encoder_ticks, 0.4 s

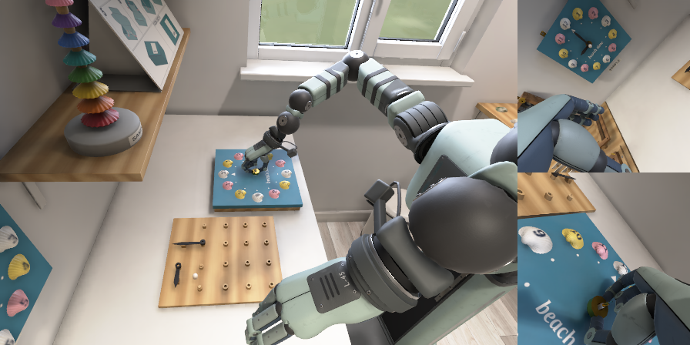R joints 150 79 14 117 38 16 -61, 454 -379 37, 0 5 -100, 100 -2 0, 9, tips 12 23 91, 15 53 91, 6 37 53, -8 36 47. L joints 151 32 56 96 67 -18 -29, 526 192 335, 0 0 -100, -100 0 0, 81, tips 13 10 103, 18 -89 104, 3 -89 105, -11 -90 102. Torso joints 671. Base. Camera 615 303 672, -19 -72 -67, -98 19 7
3757,2951,2211,3384,2482,2231,1354,9,12,23,91,15,53,91,6,37,53,-8,36,47,3767,2416,2683,3141,2814,1844,1720,81,13,10,103,18,-89,104,3,-89,105,-11,-90,102,671,0,0,2048

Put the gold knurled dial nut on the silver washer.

3571,2676,2331,3422,2682,2371,2098,0,17,32,87,17,44,88,6,37,53,-8,35,48,3767,2414,2684,3140,2814,1844,1721,81,13,10,103,18,-89,104,3,-89,105,-11,-90,102,671,0,0,2048
